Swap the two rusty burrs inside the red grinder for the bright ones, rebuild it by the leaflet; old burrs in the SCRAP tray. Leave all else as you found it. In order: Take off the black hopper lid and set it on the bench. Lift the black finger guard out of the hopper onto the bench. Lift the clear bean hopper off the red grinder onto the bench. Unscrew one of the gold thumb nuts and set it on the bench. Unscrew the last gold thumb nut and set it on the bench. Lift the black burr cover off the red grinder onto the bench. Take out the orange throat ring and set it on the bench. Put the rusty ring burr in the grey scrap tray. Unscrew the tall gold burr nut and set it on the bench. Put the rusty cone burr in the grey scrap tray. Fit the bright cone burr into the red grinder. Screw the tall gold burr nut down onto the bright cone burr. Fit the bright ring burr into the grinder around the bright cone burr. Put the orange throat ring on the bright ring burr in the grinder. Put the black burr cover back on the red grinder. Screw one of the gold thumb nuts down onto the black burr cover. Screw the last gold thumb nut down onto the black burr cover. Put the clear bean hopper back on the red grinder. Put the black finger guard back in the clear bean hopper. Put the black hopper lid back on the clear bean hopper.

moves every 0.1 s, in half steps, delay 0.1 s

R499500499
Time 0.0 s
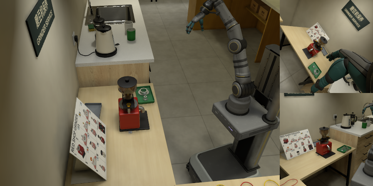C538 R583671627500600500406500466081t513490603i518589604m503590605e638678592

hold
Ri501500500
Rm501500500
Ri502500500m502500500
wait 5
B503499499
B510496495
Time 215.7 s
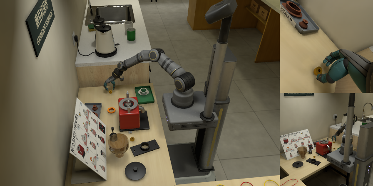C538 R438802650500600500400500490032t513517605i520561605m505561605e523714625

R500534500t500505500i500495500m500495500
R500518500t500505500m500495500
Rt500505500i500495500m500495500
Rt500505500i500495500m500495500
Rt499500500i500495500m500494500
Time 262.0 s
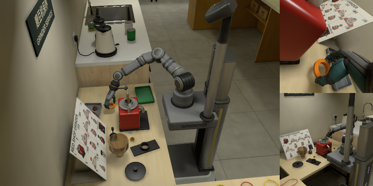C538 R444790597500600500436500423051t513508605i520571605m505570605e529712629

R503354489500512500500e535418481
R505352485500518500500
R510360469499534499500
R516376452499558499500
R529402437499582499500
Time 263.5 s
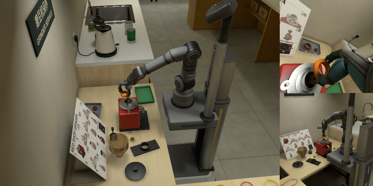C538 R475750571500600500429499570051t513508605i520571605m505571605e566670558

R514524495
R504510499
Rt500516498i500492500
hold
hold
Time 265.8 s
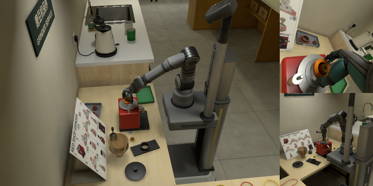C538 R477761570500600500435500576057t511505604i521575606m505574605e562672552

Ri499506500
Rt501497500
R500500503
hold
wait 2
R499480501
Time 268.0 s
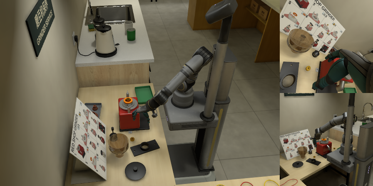C538 R499765519500600501405499531074t513496604i520583606m505583605e578674551

R520634451497484500500e476546413
R514632468497488497500
R508614485
R503586494
R501552501
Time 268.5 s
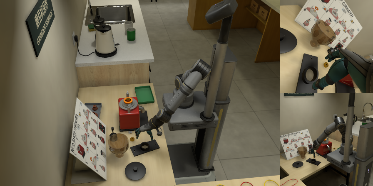C538 R502790512500600500403500523074t513496604i520583606m505583605e575685534

hold
hold
hold
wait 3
R497496500
hold
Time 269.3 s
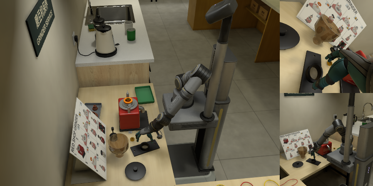C538 R502793512501600500403501523074t513496604i520583606m505583605e575687532

hold
hold
hold
R499524501t500505500i500496500m500495500
R500546503500500503500
R500564503t500505500i500496500m500495500
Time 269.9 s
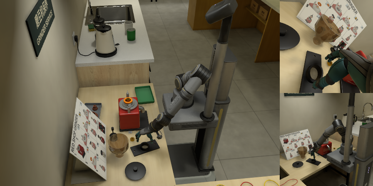C538 R502796512500600500403500523067t513500605i520579606m505579605e575689530

R500564503t500505500i500497500m500495500
R500544503t500505500i500497500m500495500
R500524503t500505500i500497500m500495500
Rt500505500i500497500m500495500
Rt500505500i500497500m500495500
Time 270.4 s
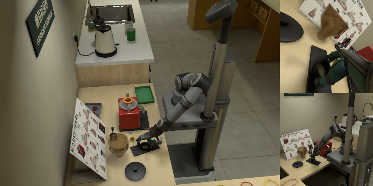C538 R502804512499600500403499523055t513506604i520574606m505572605e576697525

Rt500499500i500497500m501500500
Ri500496500
hold
Rt500505500i500500499m499498500
Rt501517499i500496500m499493499
Rt502526497i499490500m499488498
Rt502528495i499487499m500486497
Rt501528495i499485499m500484497
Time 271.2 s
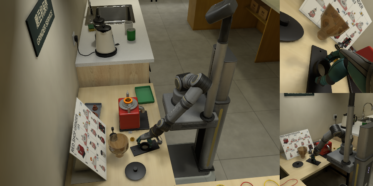C538 R502804512499600500403499523051t513509605i520572606m505572605e576697525

Re489492502
R499494501
R499486501
R499470501
R499450501
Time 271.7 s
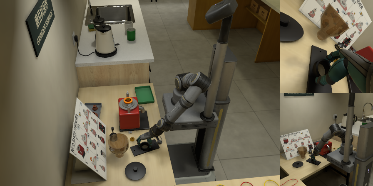C538 R502803512499600500403499523051t513508605i520571606m505571605e575694526

R497422503
R497396506
R494372511500494500500
R491362519500488500500
R489376526500484500500
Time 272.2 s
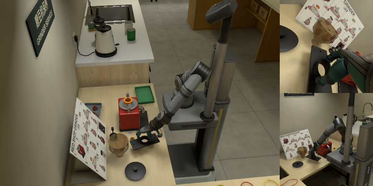C538 R502784513499600500402499521051t513508605i520571606m505571605e575679541

R489408529501484499500e478442605
R488436528501486499500e473458588
R488448525500486500500e467468582
R486450524500486500500e470474580
R488454525500486500500e482480572
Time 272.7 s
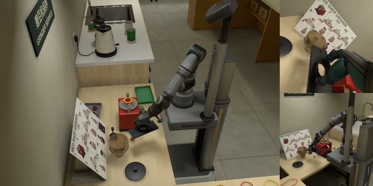C538 R500767518499600500401500510051t512508605i520571606m505571605e570669561

R486456535501482499500e518492552
R483452543501476499500e550500536
R480444549500470500500e565504529
R473436556499464501500e559504538
R465434571499454501500e542502554
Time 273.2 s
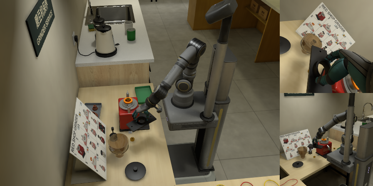C538 R497757525501600500400501494051t512508605i520571606m506571605e577669570

R457434589500444500500e524502567
R452438604500436500500e503500577
R448446611500432500500
R446456618500428500500t503528494i498486498
R443466627501422501500
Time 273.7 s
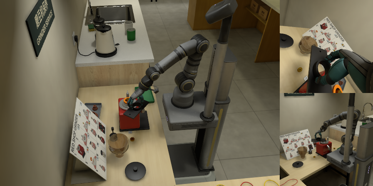C538 R489745544501600499411500455051t513508605i520571606m506571605e577669585

R442482628501420501500
R443500627500422503500
R452520602500438503500
R468534568500458503500
R483534535
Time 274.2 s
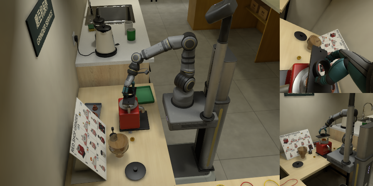C538 R478743567501600499445500417050t514508605i520571605m505571605e560667582

R492522515501492501500
Rt500528494
hold
hold
hold
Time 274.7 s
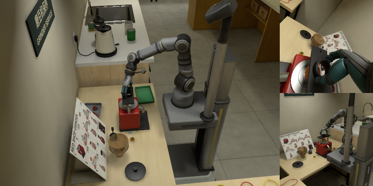C538 R477747570500600500450500413050t513508604i520571605m505571605e556668580

hold
hold
R501500499
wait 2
R500500500
hold
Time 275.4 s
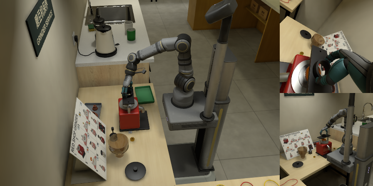C538 R477747570500600500450500413050t512508604i520571605m505571605e557668580

hold
R500518503499498501500
R498534504
R498548504500498503500
R497546503
R499534501
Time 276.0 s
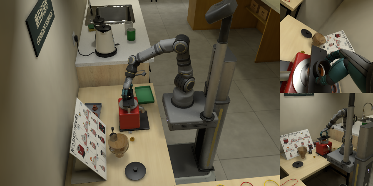C538 R477754570499600499451499413050t512508604i520571605m505571605e553668578

hold
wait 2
R500500500t501522497i499490499m500489498
R500498500t500507500i500497500m500496500
Rt500499500i500501500m500501500
R500496500t500499500i500501500m500501500
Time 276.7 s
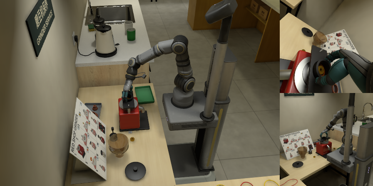C538 R477756570499600500451499413053t512506604i520571605m505572606e552668577

Rt500499500i500502500m500502500
R499494501t500499500i500502500m500502500
R499488501t500494500i500505500m500505500
R499480501t501490500i500510500m500510500
R500472500
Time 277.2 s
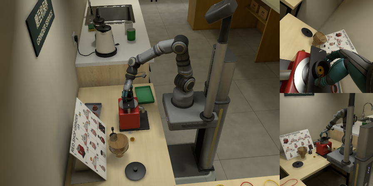C538 R477754570499600500451499413066t512500605i520578605m505578606e553668578

R500468500t500496500i500505500m500505500
R499474501i500501500
R499486501
hold
hold
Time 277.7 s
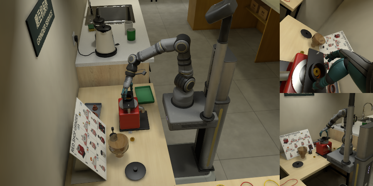C538 R477750570499600500451499413075t512496605i520583605m505583606e556668579

R499482514500498500500t500502500i500498500m500498500
R500466530500494500500t500508500i500492500m500492500
R499456566500488500500t500511500i500489500m500489500
R501460598499482499500t500511500i500489500m500489500
R501472627500478497500t500503500i500499500m500497500
R502488640501476499500t500507500i500497500m500496499e402526477
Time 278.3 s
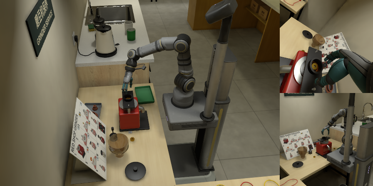C538 R477743581499600499457499410052t513507605i520571606m505571606e552668579

R501514642501474499500t500501500m500497500e383538486
R501542633501476499500t500503500i500496500m500495500e375550504
R500578615501480499500t500502500i500499500m500499500e385558523
R501606592500484500500t501513498i499494499m500494498e398564532
R500626565500488500500t500501500i500498500m500499500e414564534
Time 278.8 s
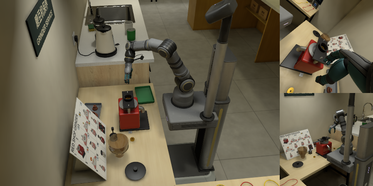C538 R478750608500600500473500404045t513511605i520569606m505567605e528678580

R500636544t500505500i500496500m500497500e424564530
R501642524t500495500i500501500m500502501e434564526
R501646513501498501500t500497500i500501500e440566523
R500642506e447568522
R500632503
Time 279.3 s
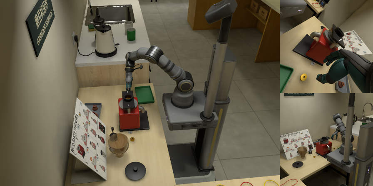C538 R478778616500600499477499403041t513513604i520566605m505566605e514692586

R500608500
R500582500
R500548500
hold
hold
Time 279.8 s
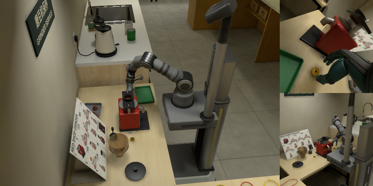C538 R478798616499600500477500403042t513512604i520567605m505567605e509701589

hold
hold
R501518499501500499500t500505500i500495500m500495500
R501538499
R503552497t500505500i500495500m500495500
R500550497t500504500i500495500m500495500
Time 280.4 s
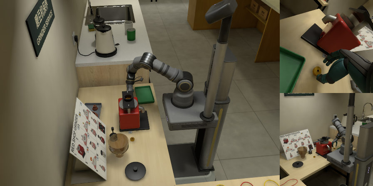C538 R478801616500600500477500403034t513516605i520562605m505562605e507703590

R500534497t500504500i500495500m500495500
R500518500t500504500i500495500m500495500
R500504500500502500500t500504500i500495500m500495500
Rt500502500i500495500m500495500
R500500500t500504499i500498499m500498499
